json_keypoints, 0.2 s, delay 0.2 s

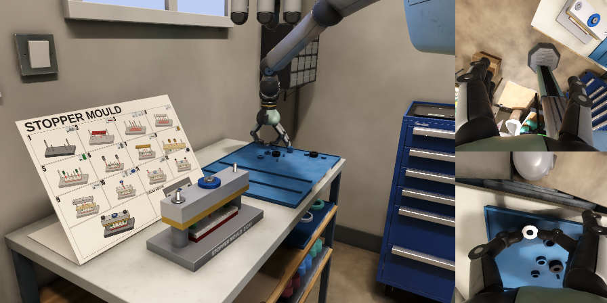R 402 -692 17, 0 0 -100, -99 11 0, 21, tips 0 -22 129, 23 87 141, 0 17 130, -23 92 138. L 373 239 446, 0 0 -100, 0 -100 0, 126, tips 0 76 145, 23 -74 147, 0 -74 147, -23 -74 147. Base. Camera 355 640 418, 15 -94 -31, -99 -15 1
{"right": {"points": [401.7, -691.7, 137.5, 422.1, -694.1, 17.5, 381.6, -689.5, 17.5], "thumb": [0.0, -21.5, 129.0], "index": [23.0, 86.5, 140.9], "middle": [0.0, 17.0, 130.1], "ring": [-23.0, 91.8, 137.8]}, "left": {"points": [373.0, 238.6, 566.2, 372.8, 165.7, 446.2, 372.7, 311.8, 446.3], "thumb": [0.0, 75.7, 144.9], "index": [23.0, -74.0, 146.6], "middle": [0.0, -74.0, 146.6], "ring": [-23.0, -74.0, 146.6]}, "base": [0.0, 0.0, 0.000]}

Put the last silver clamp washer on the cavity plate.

{"right": {"points": [402.8, -686.9, 167.2, 415.8, -688.6, 47.2, 390.2, -685.4, 47.1], "thumb": [0.0, -18.1, 127.7], "index": [23.0, 82.5, 142.9], "middle": [0.0, 11.9, 128.1], "ring": [-23.0, 89.2, 140.1]}, "left": {"points": [372.6, 239.0, 566.4, 372.5, 166.0, 446.3, 372.3, 312.1, 446.4]}, "base": [0.1, 0.1, 0.000]}
